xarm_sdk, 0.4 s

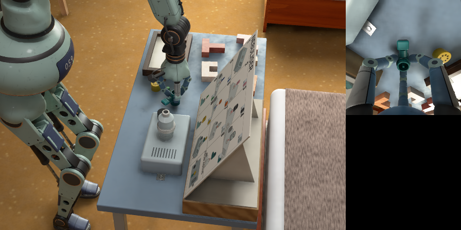R 439 -45 37, -1 0 -100, -32 95 0, 28, tips 0 -22 146, 19 11 145, -19 11 145. Base. Camera 690 -1358 1237, -14 71 -69, 98 18 -1
arm.set_servo_cartesian([438.6, -45.0, 36.6, 179.7, -0.6, -161.4])
arm.set_gripper_position(166)
arm.move_thumb(0.0, -21.9, 145.5)
arm.move_index(19.0, 10.9, 145.0)
arm.move_middle(-18.9, 10.7, 145.3)
base.move(0.0, 0.0, 0.0)

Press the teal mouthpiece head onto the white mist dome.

arm.set_servo_cartesian([438.7, -45.0, 50.9, 179.7, -0.6, -161.4])
arm.set_gripper_position(59)
arm.move_thumb(0.0, 8.1, 126.5)
arm.move_index(-17.0, -10.1, 116.0)
arm.move_middle(17.1, -10.3, 115.3)
